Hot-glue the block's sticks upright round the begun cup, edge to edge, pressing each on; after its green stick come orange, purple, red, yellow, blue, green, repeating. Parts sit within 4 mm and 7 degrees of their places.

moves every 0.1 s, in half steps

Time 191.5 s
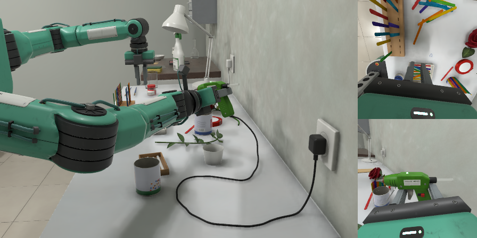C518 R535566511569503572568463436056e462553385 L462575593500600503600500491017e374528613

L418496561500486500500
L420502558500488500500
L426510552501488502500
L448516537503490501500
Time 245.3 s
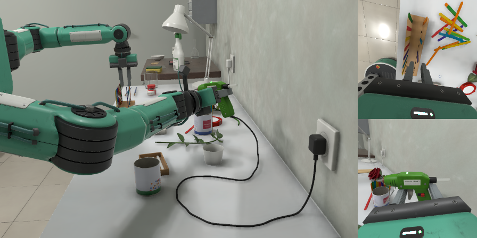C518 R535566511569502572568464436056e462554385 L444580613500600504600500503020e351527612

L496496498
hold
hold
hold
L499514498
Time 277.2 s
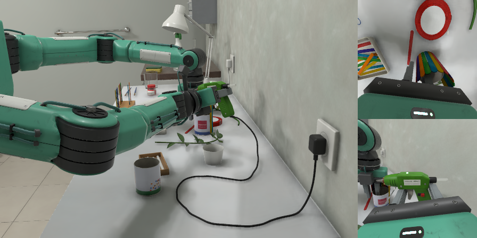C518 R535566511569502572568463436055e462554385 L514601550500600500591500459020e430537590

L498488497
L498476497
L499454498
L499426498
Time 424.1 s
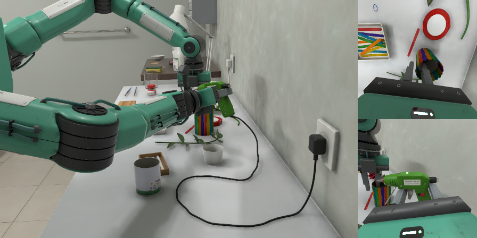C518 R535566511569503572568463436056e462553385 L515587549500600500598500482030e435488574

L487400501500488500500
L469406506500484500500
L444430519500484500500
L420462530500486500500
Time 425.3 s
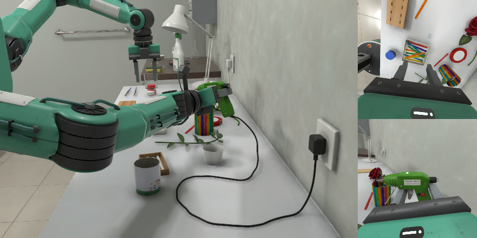C518 R535566511569503572568463436056e462553385 L470567567501600500599499512052e386483600

L473498509501496502500e481502504
L488498503
hold
L497498499
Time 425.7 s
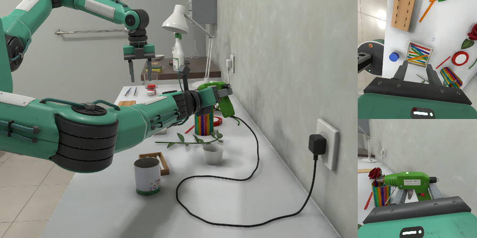C518 R535566510569503572568463436056e462553385 L466567568501600500599499514052e383484601

hold
hold
L497496502500498500500
L493496511500496500500
L489496520500492500500e486518512
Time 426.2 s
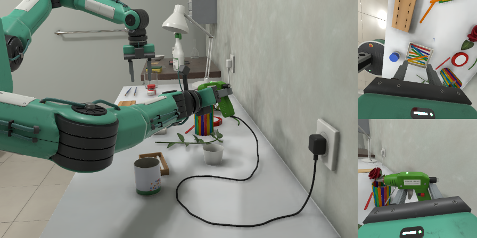C518 R535566511569503572568463436056e462553385 L466567569500600500599500516052e382484601

L487496526501488497500e479528516
L485498530501486497500e474534519
L480498533499484498500e474542519
L479502535497482499500e471548521
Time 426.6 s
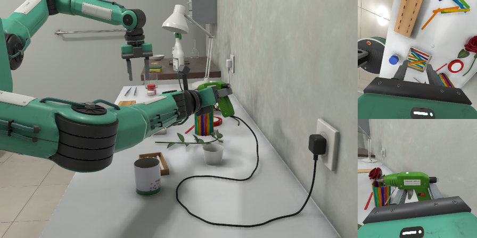C518 R535566511569503572568463436056e462553385 L463567576502600500597498526052e375492606

L481506534497482499500e474558522
L482510529498482501500e478566522
L485516522498480501500e484574521
L488520516498482501500e494580517
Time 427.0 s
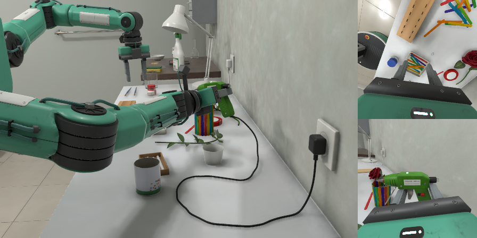C518 R535566511569503572568463436056e462553385 L460570583502600497592499539052e369506610

L493520508497484502500e502588515
L500520500497486502500e513586511
L508520491498488501500e524588509
L513520483499490503500
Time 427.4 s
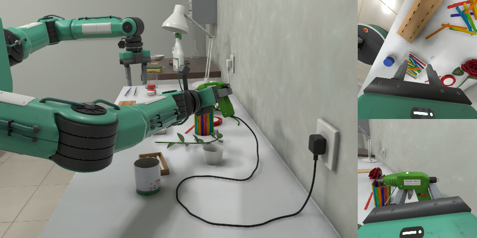C518 R535566511569503572568463436056e462553385 L461575583501600495587501549052e371522613

L518514476501492502500e541584499
L523510473501494502500e550572494
L526504469503496501500e552562491
L528500468503496501500e551554489
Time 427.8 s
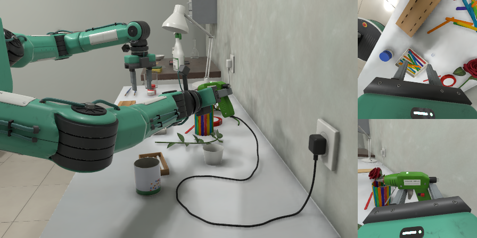C518 R535566511569503572568463436056e462553385 L466577578500600496585502553052e380537612

L526496469503498501500e549542488
L524494470504498500500e544532488
L520492475e540526489
L516492479504500500500e532518491
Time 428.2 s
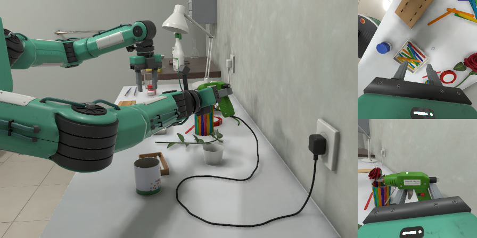C518 R535566511569503572568463436056e462553385 L472577571500600498584501555052e389544609

L511492487e526512492
L506494490e516506495
hold
hold
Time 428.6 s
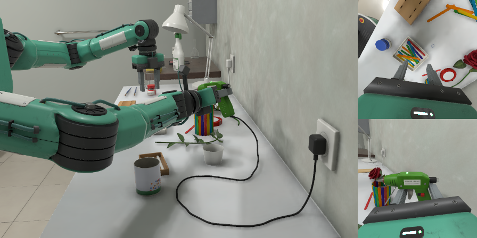C518 R535566511569503572568463436056e462553385 L473576570500600500584500555052e392545608

hold
L509496492500498500500
L523496484
L544498472502494499500e557518479
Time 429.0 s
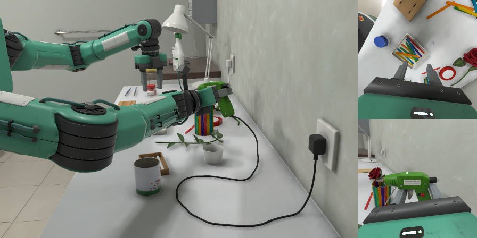C518 R535566511569503572568463436056e462553385 L477576568500600500583501556052e396547607

L562498464502492499500e570510473
L578496455499490498500e585494467
L585496451499490498500e588492461
L588494452502490499500e590488455
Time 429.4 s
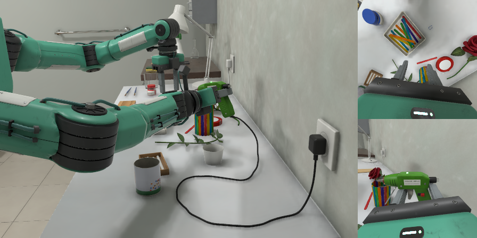C518 R535566511569503572568463436056e462553385 L495576558500600500579500562052e413547600

L588496452502490499500e588490449
L588496452499490498500e583486448
L585496451499490498500e578486443
L581494456501490497500e574486441
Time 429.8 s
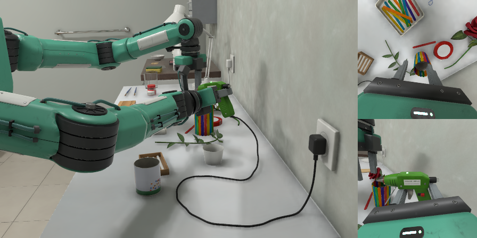C518 R535566511569503572568463436056e462553385 L514575547500600500574500568052e431544588

L571496459501490497500
L552498470
L529498483500496500500
L512498493
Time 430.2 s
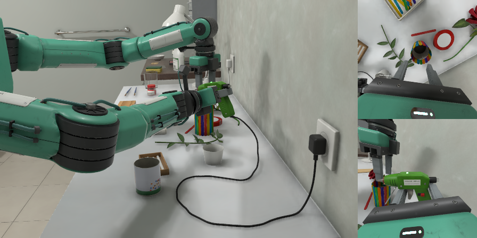C518 R535566511569503572568463436056e462552385 L524575542500600500570500571052e441542579

hold
hold
hold
hold
L496482498
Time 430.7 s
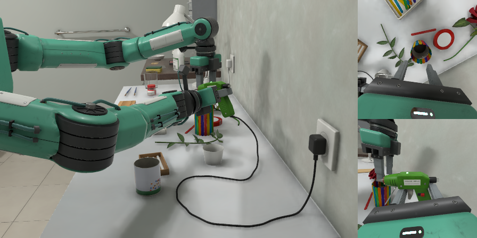C518 R535566511569503572568463436056e462552385 L525575542500600500570500571052e441542578

L496464498504500502500
L497438490506500506500e524450482
L500418477508500509500e531416473
Re500502504 L505414456510500513500e542402453
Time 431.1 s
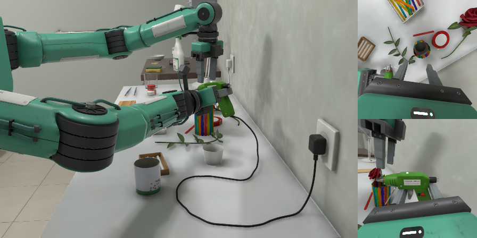C518 R535566511569503572568463436056e462552385 L525561539494600505570501571052e445532575

L509424432512500516500e550406427
L516450412511498515500e553420412
L519472401510498513500e550430402
L519488401509500511500e544442396
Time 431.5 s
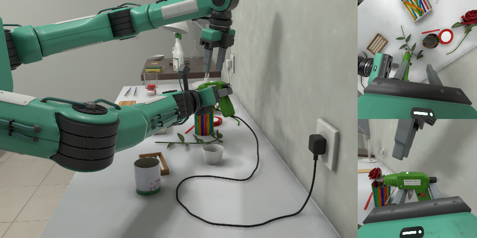C518 R535566510569503572568463436056e462552385 L529552520483598513570503572052e454513558

L517496409506500510500e537456396
L512498433504500507500e528476417
L507498459504500502500
L501498481
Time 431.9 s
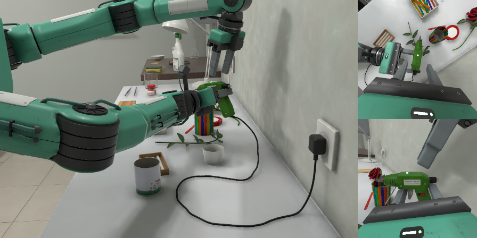C518 R535566511569503572568463436056e462552385 L531552507479596516569503572052e460507542

L499498494500500500500
hold
L496498498
hold
hold
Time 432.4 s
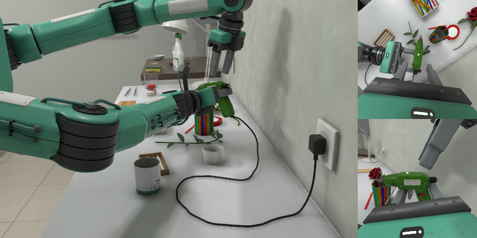C518 R535566511569503572568463436056e462552385 L531552507478596516569504572052e460507541

L496508500
L492522502
L489538504
L485548506498498501500
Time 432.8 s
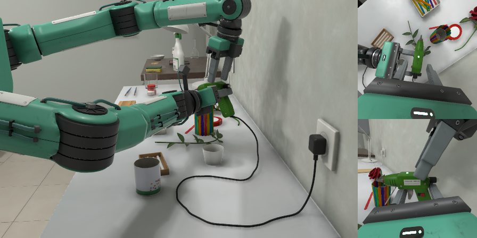C518 R535566511569503572568463436056e462552385 L530559508478596516569504572052e460509544

L486542504
L489528502
L493512500
hold
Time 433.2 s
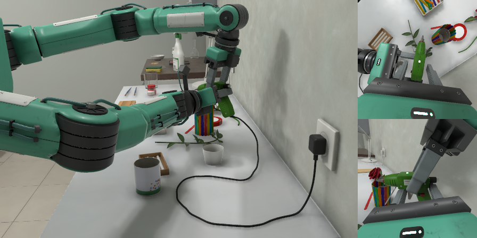C518 R535566511569503572568463436056e462552385 L528564509478596515569505572052e459513547

hold
L499496498500500500470
hold
L496498498
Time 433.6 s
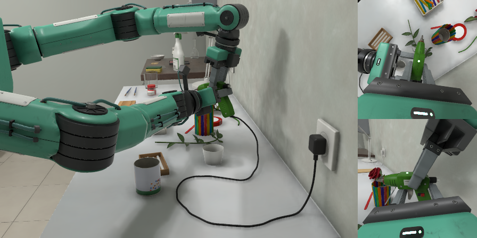C518 R535566511569503572568463436056e462552385 L529564509478596515569505572027e459513547

hold
hold
L496498498500500500493
R499496498502500499509
R499498498
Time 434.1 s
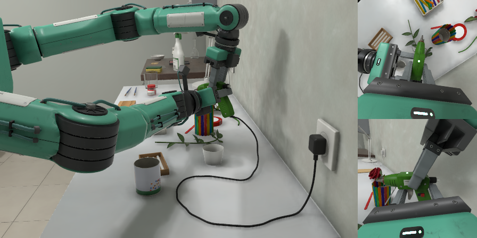C518 R535566511569502572568463436056e462553385 L529564509478596515569505572027e459513547

R498500497
R491498489 L497498499
R481498479
R466496464
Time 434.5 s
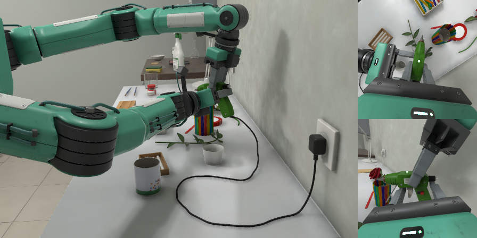C518 R533566509569502572568464436065e462553382 L529564509478596515569505572027e459513547

R458496455
R464496461
R473498474
R486498487
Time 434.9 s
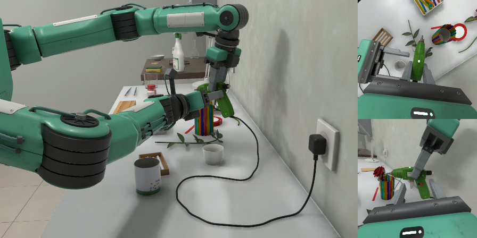C518 R526566501569502572568464436065e461553373 L528564509478596515569505572027e459513547

hold
hold
hold
hold
L512496497499506498500
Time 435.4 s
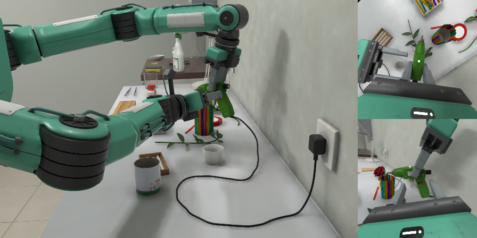C518 R526566501569502572568464436065e461553372 L529564509478596515569505572027e459513547

L531496498497510495500
L555498499494516494500e520502442
L574502501492522491500e526504421
L582512499493526488500
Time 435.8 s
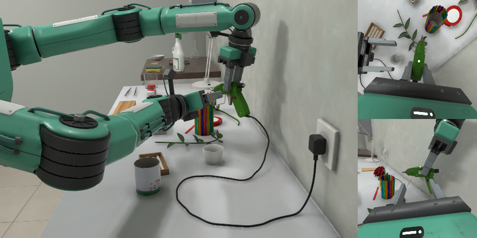C518 R526566501569502572568464436065e461553372 L543565509485598512579505561027e463513537

L578528499492530486500
L559552498488532486500
L536574498488532486500
L516584500489528488500
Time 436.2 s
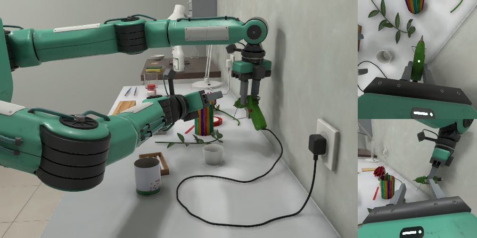C518 R526566500569502572568464436065e461553372 L555578508495600506591502541027e466521526

L503586498488526491500
L499576498492520493500
L498560497495514496500
L496542498496508498500e502522492
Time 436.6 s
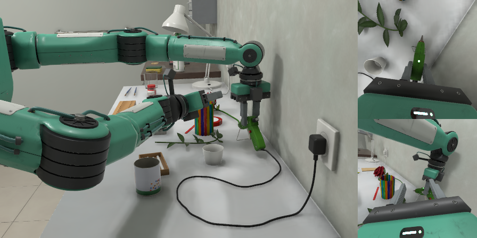C518 R526566501569502572568464436065e461553372 L555593508500600501596500529027e465531531

L495528499
L495512499
hold
hold
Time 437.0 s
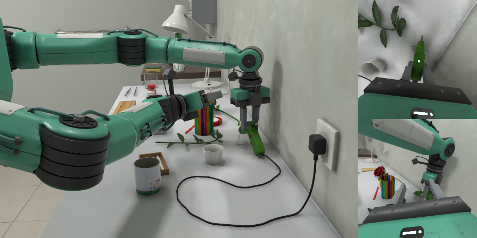C518 R526566500569502572568464436065e460553372 L555597508500600500596500528027e465532532

hold
L496500500500500500525
hold
hold
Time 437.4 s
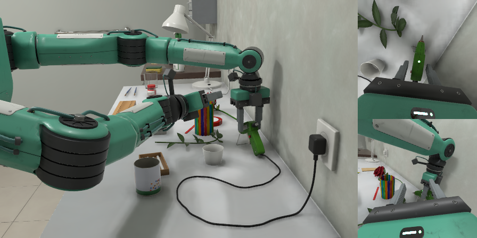C518 R526566501569502572568464436065e460553372 L555597508500600500596500528052e465532531

hold
L496488498
L496476498
L495454499
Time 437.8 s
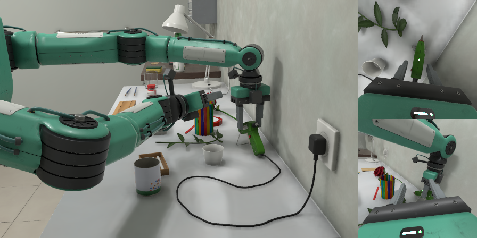C518 R526566501569502572568464436065e461553372 L555594508500600500596500528052e465531532

L496426500
L496406500
L495402499
L495418499
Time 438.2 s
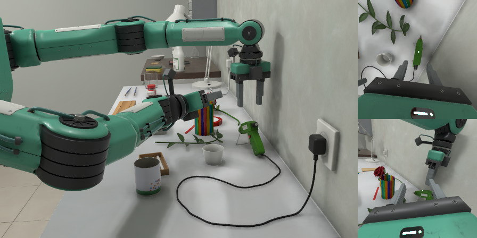C518 R526566501569502572568464436065e460553372 L555575508500600500596500528052e464523533

L496444498
L496470498
hold
L496496500
